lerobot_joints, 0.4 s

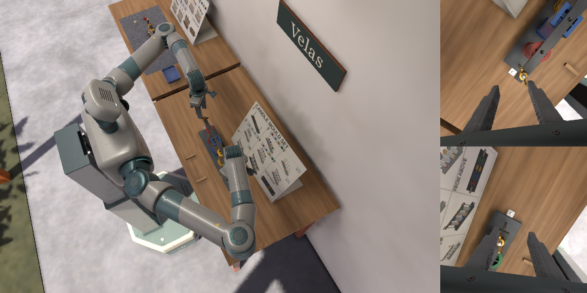R joints 108 61 -111 135 93 -80 -37, 437 -290 1023, 0 1 -100, -95 -32 -1, 55. L joints 89 34 -87 128 92 -92 50, 456 112 1027, 0 0 -100, -69 -73 1, 54. Torso joints 754. Base. Camera 227 -739 2335, 15 43 -89, 89 -44 -6
{"right_j1.pos": 108.4, "right_j2.pos": 60.7, "right_j3.pos": -110.6, "right_j4.pos": 134.6, "right_j5.pos": 93.1, "right_j6.pos": -79.9, "right_j7.pos": -36.7, "right_grip.pos": 43, "left_j1.pos": 89.4, "left_j2.pos": 33.9, "left_j3.pos": -86.5, "left_j4.pos": 127.8, "left_j5.pos": 91.5, "left_j6.pos": -92.5, "left_j7.pos": 50.5, "left_grip.pos": 43, "t1.pos": 753.6, "forward.pos": 0.0, "left.pos": 0.0, "turn_left.pos": 0.0}

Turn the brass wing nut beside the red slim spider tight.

{"right_j1.pos": 108.5, "right_j2.pos": 62.5, "right_j3.pos": -110.4, "right_j4.pos": 138.7, "right_j5.pos": 92.4, "right_j6.pos": -80.7, "right_j7.pos": -39.4, "right_grip.pos": 42, "left_j1.pos": 89.0, "left_j2.pos": 35.0, "left_j3.pos": -86.3, "left_j4.pos": 123.3, "left_j5.pos": 91.2, "left_j6.pos": -92.7, "left_j7.pos": 38.9, "left_grip.pos": 42, "t1.pos": 753.6, "forward.pos": 0.0, "left.pos": 0.0, "turn_left.pos": 0.0}
